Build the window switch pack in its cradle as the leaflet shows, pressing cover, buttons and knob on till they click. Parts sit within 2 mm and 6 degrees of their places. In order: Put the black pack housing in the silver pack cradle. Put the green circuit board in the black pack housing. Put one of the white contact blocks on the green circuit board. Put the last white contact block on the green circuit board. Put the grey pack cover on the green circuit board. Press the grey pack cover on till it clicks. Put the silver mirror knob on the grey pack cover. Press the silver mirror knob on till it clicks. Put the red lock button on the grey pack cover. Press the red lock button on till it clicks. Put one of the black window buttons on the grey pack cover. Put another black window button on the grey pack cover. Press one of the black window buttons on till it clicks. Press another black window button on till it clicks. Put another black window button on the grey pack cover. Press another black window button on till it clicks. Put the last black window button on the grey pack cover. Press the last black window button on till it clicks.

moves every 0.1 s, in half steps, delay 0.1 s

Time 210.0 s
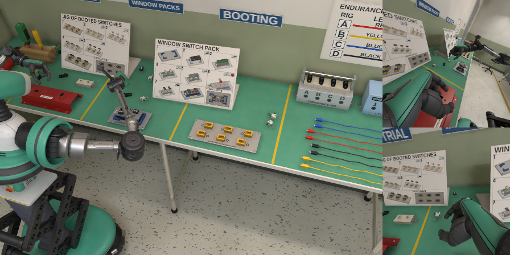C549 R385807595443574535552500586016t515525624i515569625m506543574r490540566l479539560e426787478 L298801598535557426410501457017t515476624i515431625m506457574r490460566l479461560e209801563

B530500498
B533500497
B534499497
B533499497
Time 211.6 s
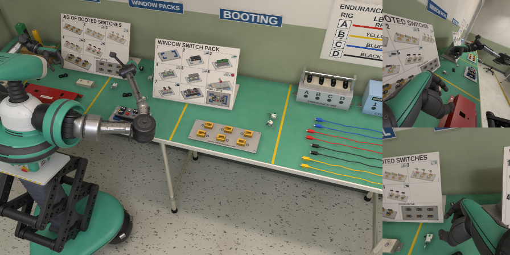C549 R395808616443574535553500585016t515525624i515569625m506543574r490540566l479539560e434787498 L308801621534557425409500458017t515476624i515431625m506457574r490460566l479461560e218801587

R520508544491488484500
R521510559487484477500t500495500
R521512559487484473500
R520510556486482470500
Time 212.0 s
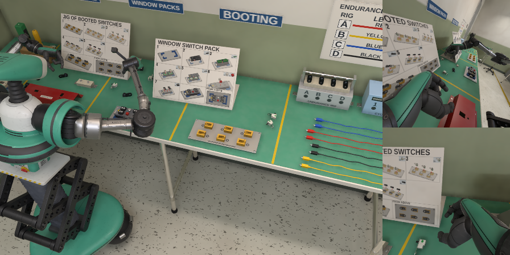C549 R400811626452584523544500590024t515520624i515574625m506543574r490540566l479539560e431790512 L308801621534557425409500458017t515476624i515431625m506457574r490460566l479461560e218801587

R519510553489482469500
R519510551489482469500
R519512551489484469500
R517514550492484468500
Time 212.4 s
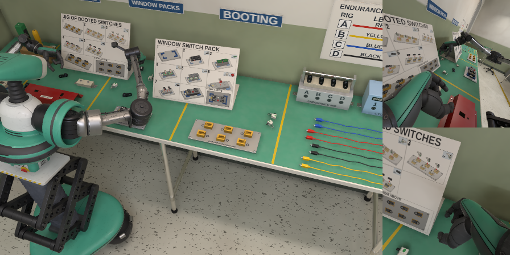C549 R404813637468594510532501595024t515519624i515574625m506543574r490540566l479539560e426789527 L308801621534557425409500458017t515476624i515431625m506457574r490460566l479461560e218801587

R518516548494482469500
R519518546494482468500
R517520545494484468500
R515524540497484471500
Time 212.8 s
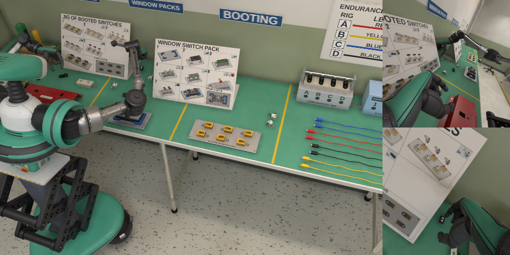C549 R409818646489599502519501598024t515519624i515574625m506543574r490540566l479539560e419786539 L308801621534557425409500458017t515476624i515431625m506457574r490460566l479461560e218801587

R514528534497486476500
R511534526499492486500
R508536520501498494500
R504530509e495504504
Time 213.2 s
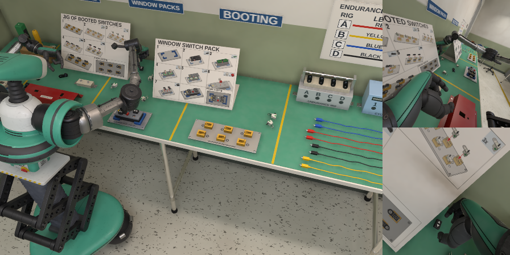C549 R411825652500600499512501599024t515519624i515574625m506543574r490540566l479539560e414787545 L308801621534557425409500458017t515476624i515431625m506457574r490460566l479461560e218801587

R501516503
R500506500
hold
hold
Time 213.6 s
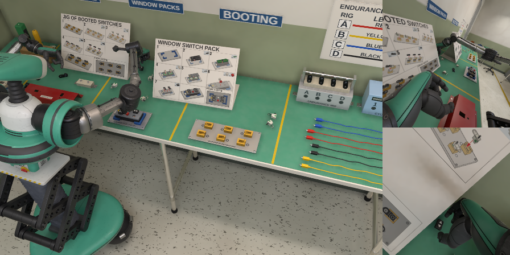C549 R412827652500600500513500599024t515519624i515574625m506543574r490540566l479539560e414787545 L308801621534557425409500458017t515476624i515431625m506457574r490460566l479461560e218801587

hold
R498510499
R494520499500502500500
R494526499
R496524500
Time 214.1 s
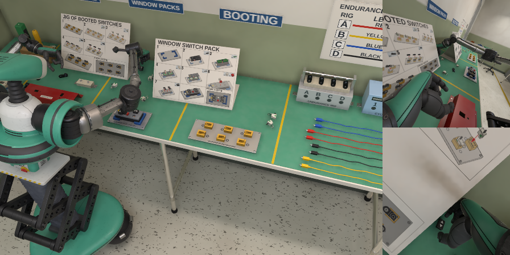C549 R411830653500600500514500599024t515519624i515574625m506543574r490540566l479539560e413788544 L308801621534557425409500458017t515476624i515431625m506457574r490460566l479461560e218801587

R498518499
R500510500
R500508500
R500508500
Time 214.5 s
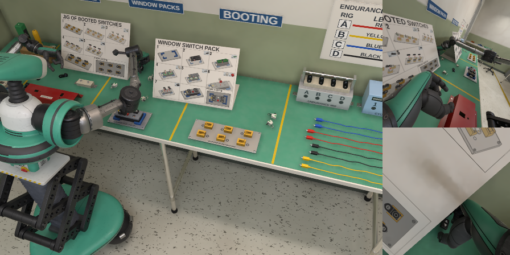C549 R411834653500600500514500599024t515519624i515574625m506543574r490540566l479539560e413789544 L308801621534557425409500458017t515476624i515431625m506457574r490460566l479461560e218801587

hold
Ri500501500
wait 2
R503498499t501505500i500496500
R504490500500500500500
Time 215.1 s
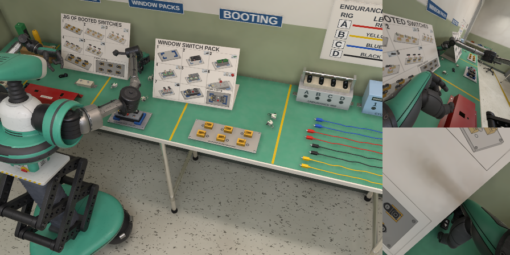C549 R411834653500600500514500599024t515519624i515574625m506543574r490540566l479539560e413790544 L308801621534557425409500458017t515476624i515431625m506457574r490460566l479461560e218801587

Rt500504500
R500492500t500503500i500496500
Rt500503500i500496500
Rt500503500
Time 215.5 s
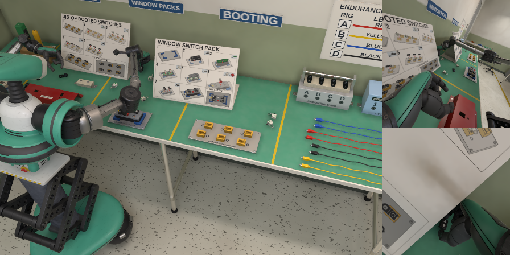C549 R411832653500600501514499599017t515524624i515569625m506543574r490540566l479539560e413789544 L308801621534557425409500458017t515476624i515431625m506457574r490460566l479461560e218801587

Rt500503500i500496500
R501496498t500503500i500496500
R500476496t500504500i500496500
R500454491t500502499i500498499
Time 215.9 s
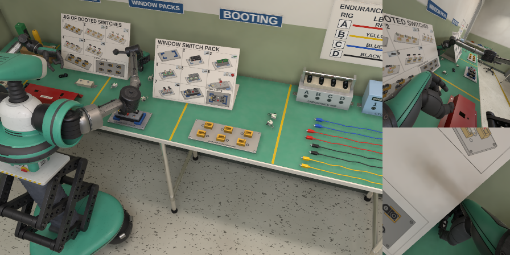C549 R411832653500600500514500599013t515527624i515566626m506543574r490540566l479539560e414789544 L308801621534557425409500458017t515476624i515431625m506457574r490460566l479461560e218801587

R501434476500492500500t500507498i501493498m500500498r500500498l500501498
R504426459500484500500t501512496i502488496m500500497r500500497l501500497
R506430442500472500500t501513496i502487496m500500497l501500497
R504444432497464501500t501513497m500500497r500500497l501501497e541484447
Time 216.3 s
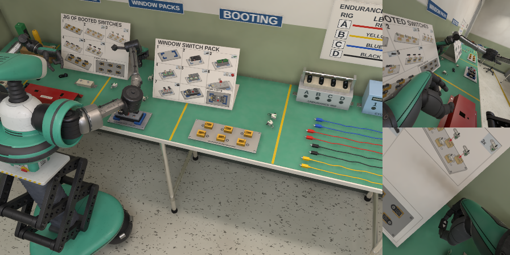C549 R411818647500600501506499600011t515528624i516565625m506544572r490540564l479539558e420785538 L308801621534557425409500458017t515476624i515431625m506457574r490460566l479461560e218801587

R504460428497462501500m500500497r500500497l501500497e540488446
R504468428499460502500m500500497l500500498
R505476426499460502500m500500497r500500497l500500498
R504480423497460501500
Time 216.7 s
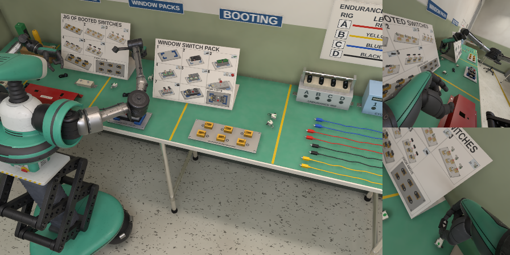C549 R412810632501600501479499598010t515529624i516564625m506544568r490540560l479539555e427784527 L308801621534557425409500458017t515476624i515431625m506457574r490460566l479461560e218801587

R504484423497460501500m500500497r500501497l500501498
R504486423496460503500
R505490421496460503500m500500497l500501498
R506494420497460501500m500501498r499501499
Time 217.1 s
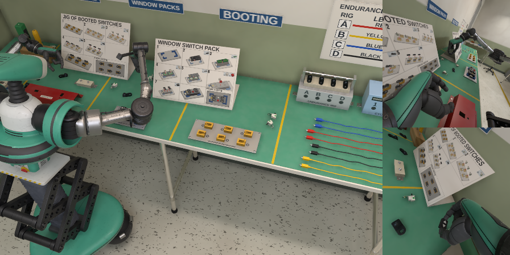C549 R413807616500600501453500588010t515529624i516564625m507544565r490541558l479540552e432784516 L308801621534557425409500458017t515476624i515431625m506457574r490460566l479461560e218801587

R505496419499460502500
R506496417499460502500
R506498415497460501500m500501499r500501499l500501499e510488442
R506500412497460501500e509484441
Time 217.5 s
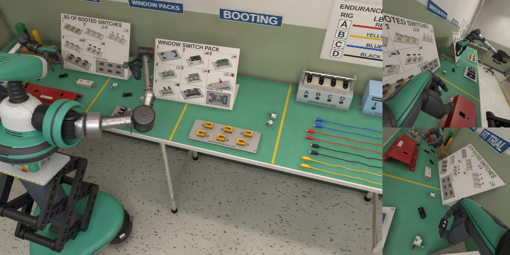C549 R414806600501600501430500571011t515529624i516564625m507545563r490542557l478541551e434782504 L308801621534557425409500458017t515476624i515431625m506457574r490460566l479461560e218801587

R506500408498460504500
R505502405498460504500
R507504406497462501500
R507506411497466501500
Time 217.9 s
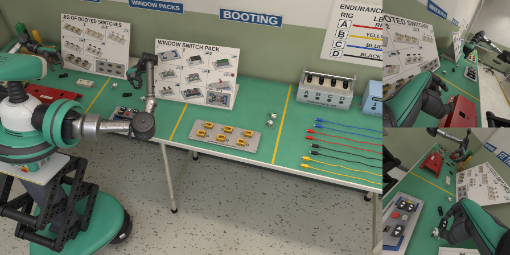C549 R415806581500600501413500549011t515529624i516564625m507545562r490542556l478542551e435779491 L308801621534557425409500458017t515476624i515431625m506457574r490460566l479461560e218801587

R505504421497474501500
R503502438499480502500
R501502464499488502500
R500502487
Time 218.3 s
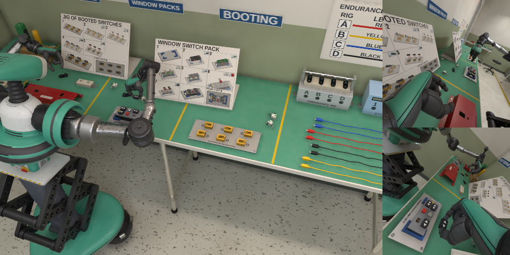C549 R416806567501600501406500533011t515529624i516564625m507545562r490542556l478542551e434774481 L308801621534557425409500458017t515476624i515431625m506457574r490460566l479461560e218801587

hold
hold
B499500500
R501498498 B491498503
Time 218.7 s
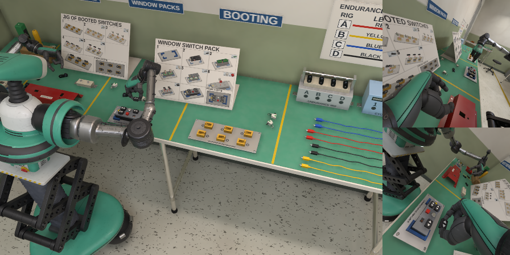C549 R416807566500600500405500533011t515529624i516564625m507545562r490542556l478542551e434774481 L308801621534557425409500458017t515476624i515431625m506457574r490460566l479461560e218801587

B478494507
R499496493500500500500 B467491511
B467491511
B476493507
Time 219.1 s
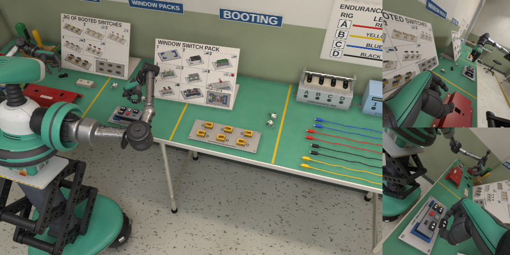C549 R414807558500600500405500530011t515529624i516564625m507545562r490542556l478542551e434774473 L304801611536557426410500457017t515476624i515431625m506457574r490460566l479461560e215801573

hold
hold
hold
hold
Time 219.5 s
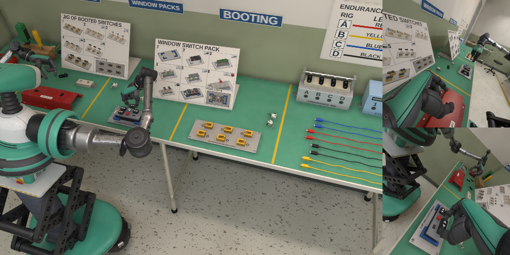C549 R413807556500600500405500530011t515529624i516564625m507545562r490542556l478542551e434774471 L303802608536557426410500456017t515476624i515431625m506457574r490460566l479461560e214801570

hold
hold
hold
hold
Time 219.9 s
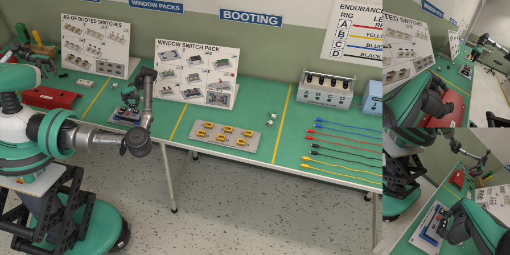C549 R413806555500600500405500530011t515529624i516564625m507545562r490542556l478542551e434774471 L303801606536557427410500456017t515476624i515431625m506457574r490460566l479461560e214801570

hold
hold
R496524498502506501500
R493550501502512501500
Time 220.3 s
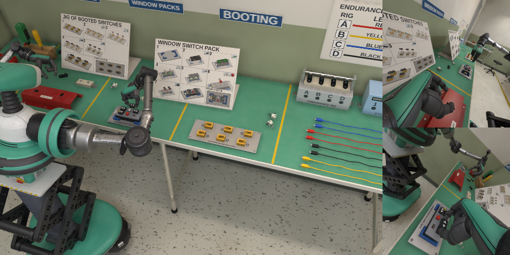C549 R413807555500600500405500530011t515529624i516564625m507545562r490542556l478542551e434774470 L303801607536557427410500456017t515476624i515431625m506457574r490460566l479461560e214801570

R493556501502510501500
R496546500502506501500
R498534499
R501522498
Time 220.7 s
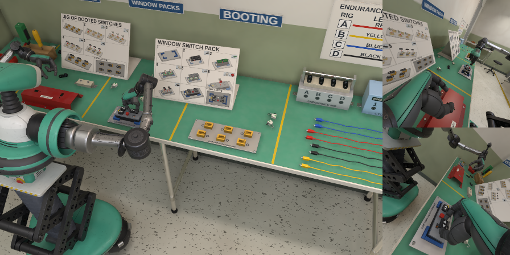C549 R412818555499600501407499536011t515529624i516564625m507545562r490542556l478542551e433773467 L303801607536557427410500456017t515476624i515431625m506457574r490460566l479461560e214801570

R500512500
R500508500
R500506500
hold
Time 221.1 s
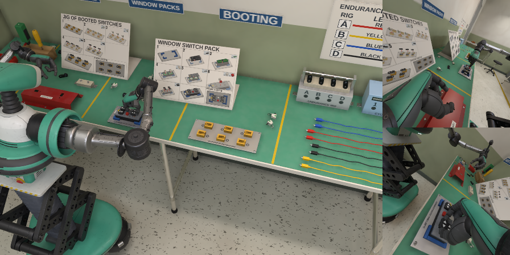C549 R412820555499600501407499536011t515529624i516564625m507545562r490542556l478542551e433773467 L303801607536557427410500456017t515476624i515431625m506457574r490460566l479461560e214801570

hold
Rt502513497r500501500
hold
hold
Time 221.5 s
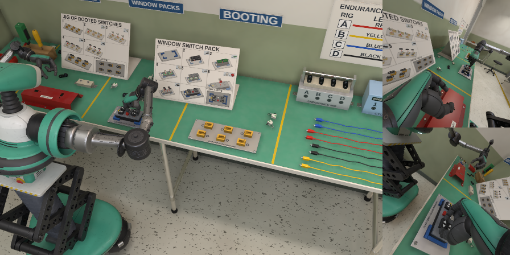C549 R412821555499600501407499536011t516529624i516564625m507545562r490543556l478542551e433773467 L303801607536557427410500456017t515476624i515431625m506457574r490460566l479461560e214801570

R499500497
R497502496
hold
R499502502
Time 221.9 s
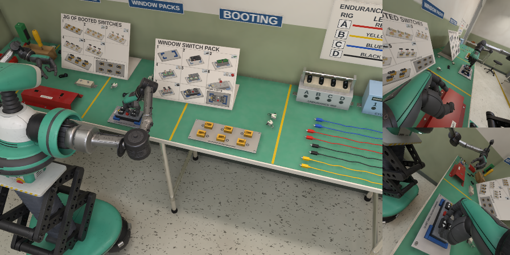C549 R412821555499600501407499536011t516529624i516564625m507545562r490543556l478542551e433773467 L303801607536557427410500456017t515476624i515431625m506457574r490460566l479461560e214801570

R499504502
R498508504
R499508502
R500506500
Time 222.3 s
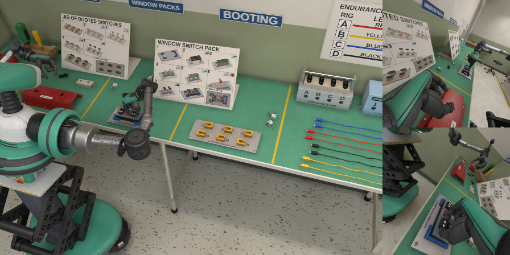C549 R412822555499600501407499536011t516529624i516564625m507545562r490543556l478542551e433774467 L303801607536557427410500456017t515476624i515431625m506457574r490460566l479461560e214801570

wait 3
R501502498t501506498i501494498
R501500498t499500500i500499500
R501498498t500499500i500501500
R501496498t500498500i500501500
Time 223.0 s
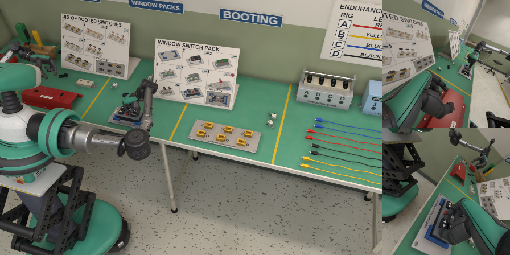C549 R412822555499600501407499536013t516528624i516566625m507545562r490543556l478542551e433774467 L303801607536557426410500456017t515476624i515431625m506457574r490460566l479461560e214801570

R503490499t500498500i500502500
R500484500501500498500i500501500
R500480500498500495500
R503478499497500489500t500499500m500500501r500499501l500500501
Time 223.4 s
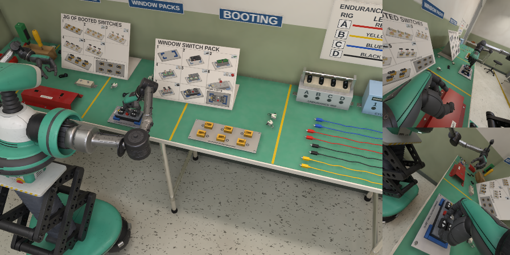C549 R412820555500600501407500536016t516526624i516568625m507545562r490543556l478542551e433773467 L303801607536557426410500456017t515476624i515431625m506457574r490460566l479461560e214801570

R511482497494500486500t500499500m500499505r500498503l500499503
R518490491493500483500i500501500m500499506r500497505l501497504
R518498491493500483500m500500506r500498506l500499504
R513504493494500486500m500500503r500500504l500499502
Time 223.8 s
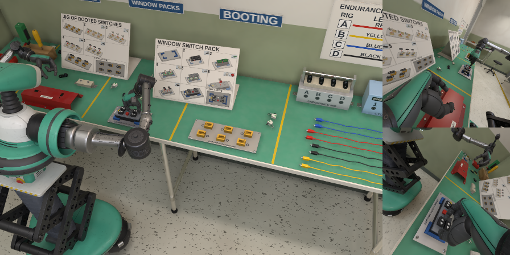C549 R415817554511599497407511536016t515525624i516568625m507544567r490541560l478540554e433773468 L303801607536557427410500456017t515476624i515431625m506457574r490460566l479461560e214801570

R506512497496500491500m500500502r500500504l500500502
R501518498m500500502r500500502
R500518500r500500502l501500502
R501518498i499502501m500500502r500500502
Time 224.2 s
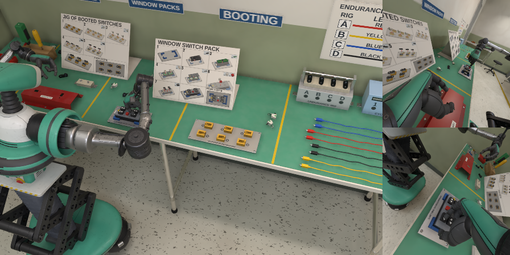C549 R416819553516599495408517536016t515525624i516567625m507544570r490540564l478539556e433774468 L303801607536557427410500456017t515476624i515431625m506457574r490460566l479461560e214801570

Rm500500502l500500502
R504514497i499504501l500500502
R505502498i499506502m500500502
R505490498
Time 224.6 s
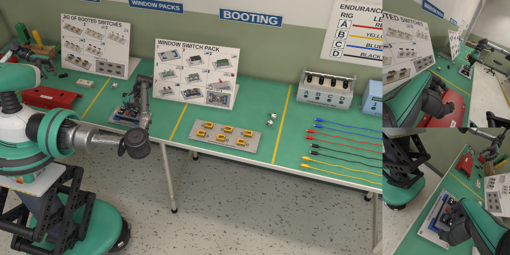C549 R416819553515599495408516536015t515525624i515566624m507544572r490540566l478539559e433774468 L303801607537557427410500456017t515476624i515431625m506457574r490460566l479461560e214801570

R503478499i499506501
R500468500i500503500m500499501
R498454504498502499500i500499499
R501444507495504502500i500497499
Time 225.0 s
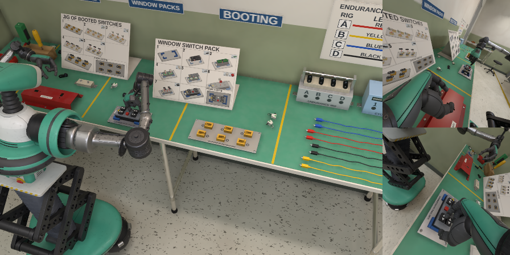C549 R416815553516599495408517536018t515525624i515572626m507544574r490540566l478539559e434774469 L303801607536557426410500456017t515476624i515431625m506457574r490460566l479461560e214801570

R503448511487512507500i500498500
R505462516482520513500i500499500
R505474516478524516500
R505480516477526517500
